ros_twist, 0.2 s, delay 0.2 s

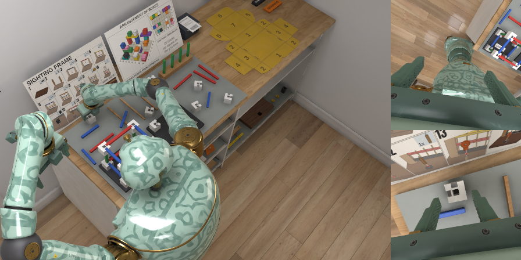R 600 -340 76, 24 -8 -97, -32 -95 0, 57. L 326 123 556, 0 0 -100, 0 -100 0, 110. Base. Camera -213 461 1612, 19 -53 -83, -89 -45 9

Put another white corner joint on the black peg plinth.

right_twist: {linear: {x: 0.001, y: -0.002, z: -0.011}, angular: {x: 0.00, y: 0.00, z: 0.00}}
right_gripper: {position: 0.057}
left_twist: {linear: {x: 0.000, y: 0.000, z: 0.000}, angular: {x: 0.00, y: 0.00, z: 0.00}}
left_gripper: {position: 0.110}
cmd_vel: {linear: {x: 0.000, y: 0.000}, angular: {z: 0.00}}
